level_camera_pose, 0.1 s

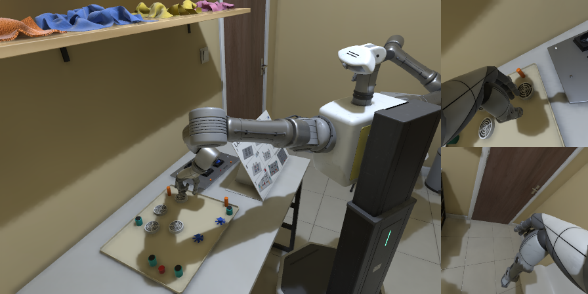R 782 457 1489, 0 100 0, -46 0 89, 104, tips 9 -10 133, 25 112 135, 7 113 135, -11 113 131. L -174 746 935, 0 100 0, 98 0 -19, 27, tips 15 -29 134, 26 -73 135, 7 -72 135, -11 -43 71. Base. Camera 819, -2 49 87, 100 5 0
R696614622500600500454500589104t500500500i500500500m500500500r500500500 L457687484500600500598500481027t500500500i500500500m500500500r500500500 B500500500

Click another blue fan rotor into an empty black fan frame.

L457687472500600499600500496028r500500499
